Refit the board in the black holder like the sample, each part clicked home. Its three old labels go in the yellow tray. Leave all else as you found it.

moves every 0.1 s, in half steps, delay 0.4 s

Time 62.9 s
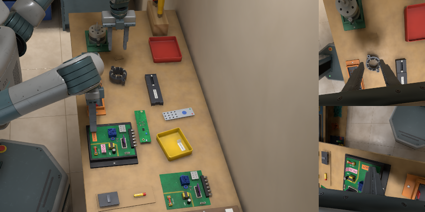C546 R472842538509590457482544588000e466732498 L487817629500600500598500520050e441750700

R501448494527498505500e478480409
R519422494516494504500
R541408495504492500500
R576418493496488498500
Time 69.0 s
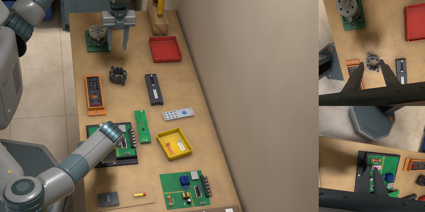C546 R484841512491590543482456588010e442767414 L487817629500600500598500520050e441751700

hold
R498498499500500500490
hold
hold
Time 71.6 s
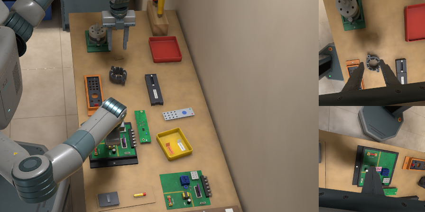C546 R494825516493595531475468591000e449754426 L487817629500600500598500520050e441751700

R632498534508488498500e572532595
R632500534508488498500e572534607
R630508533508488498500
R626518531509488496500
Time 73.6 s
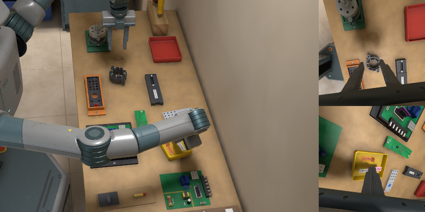C546 R551842530487590541458457580000e480779470 L487817629500600500598500520050e440751700

R496498498
hold
hold
hold
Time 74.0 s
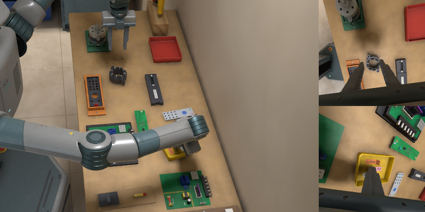C546 R551847530487591540458458580020e481781470 L487817629500600500598500520050e440751700

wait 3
R496496498
hold
hold
R496498498
hold
hold
R500480491
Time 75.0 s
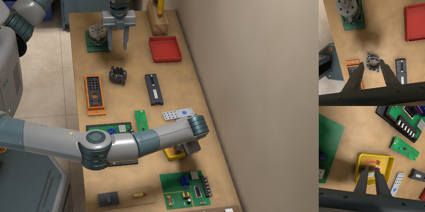C546 R551846529487591540458458580020e480781470 L487817629500600500598500520050e440751700

R500458482
R493436483
R481422485
R459414492
R442406494e474438450
R429406496e466436441
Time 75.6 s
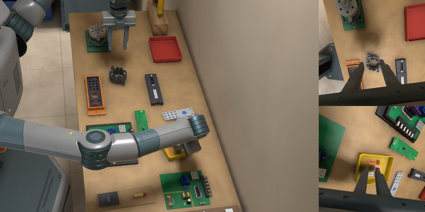C546 R551843528487591540458458580020e480779469 L487817629500600500598500520050e440751700

R425412496502500501540e465440443
R431426497502500501540
R446444496502500501532 L498498499
R465464497
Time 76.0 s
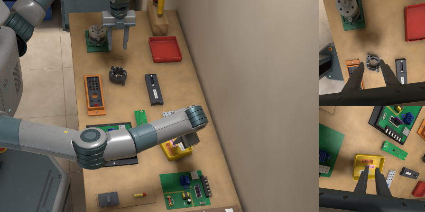C546 R545829527487591540458459581020e476769461 L487817629500600500598500520050e440751700

hold
hold
hold
hold
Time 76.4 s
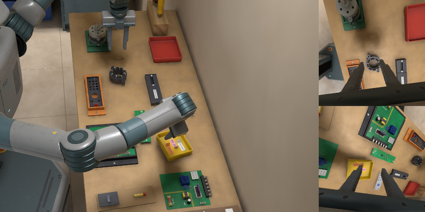C546 R534817527488591541458458580070e471761453 L487817629500600500598500520050e440751700

hold
hold
hold
hold
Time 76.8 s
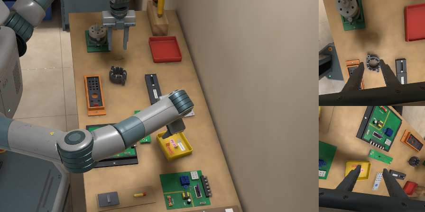C546 R534816527487590541458458580070e470761453 L487817629500600500598500520050e440751700

hold
hold
hold
hold
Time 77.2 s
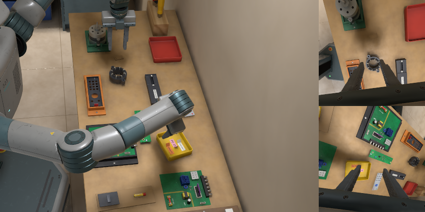C546 R534816527487590541458458580070e470761453 L487817629500600500598500520050e440751700

hold
hold
hold
hold
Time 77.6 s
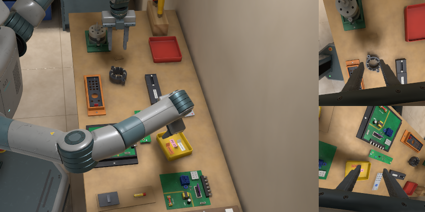C546 R534816527487590541458458580070e470761453 L487817629500600500598500520050e440751700

done
